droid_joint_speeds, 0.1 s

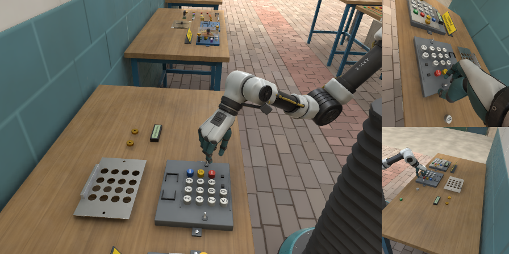R joints 27 12 92 24 -83 -16, 566 -273 69, 0 0 -100, 95 32 0, 19, tips 15 23 124, 15 71 125, 7 43 74, -10 40 64, -22 39 59. Torso joints 402. Base. Camera 914 244 608, -37 -73 -58, -90 44 2

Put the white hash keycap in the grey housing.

[-0.23, 0.61, 0.07, 0.55, 0.20, 0.11, 0.80, 0.000, 0.000, 0.000, 0.000, 0.000, 0.000, 0.000, 0.000, 0.000, 0.000, 0.000, 0.013, 0.009, 0.000, 0.000, 0.000, 0.000, 0.000, 0.00]
